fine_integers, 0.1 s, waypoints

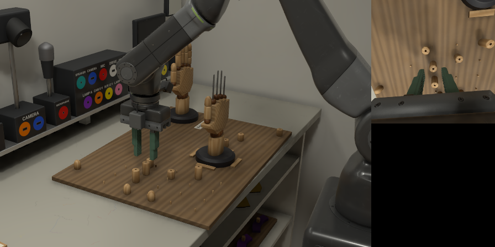R 580 -5 72, 0 0 -100, -100 5 0, 34. Base. Camera 55 940 585, 38 -85 -38, -91 -42 3
58044,-479,7160,21590,-22781,-16,3398,0,0,0

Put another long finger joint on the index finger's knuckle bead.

58012,-447,6302,21498,-22877,-18,3398,-36,25,0
